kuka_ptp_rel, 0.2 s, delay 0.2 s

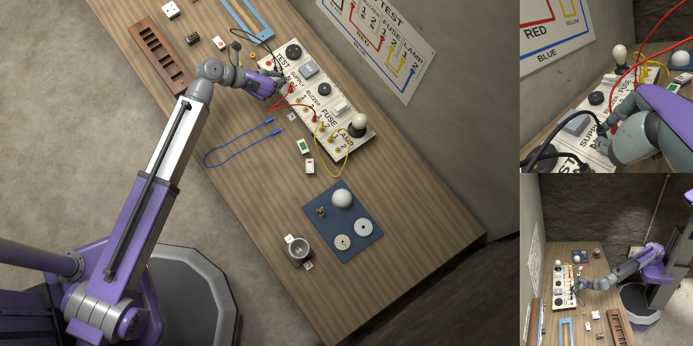R joints -46 93 211 -55 -71 137, 722 469 81, 69 33 -65, 43 -90 0, 0, tips 14 41 122, 16 64 123, 7 33 73, -8 29 66, -17 31 59. Torso joints 461. Base. Camera 478 -188 1391, 6 29 -96, 93 -37 -6

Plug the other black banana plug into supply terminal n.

PTP_REL {A1 0.01, A2 -0.36, A3 -0.3, A4 -0.10, A5 0.21, A6 0.31}
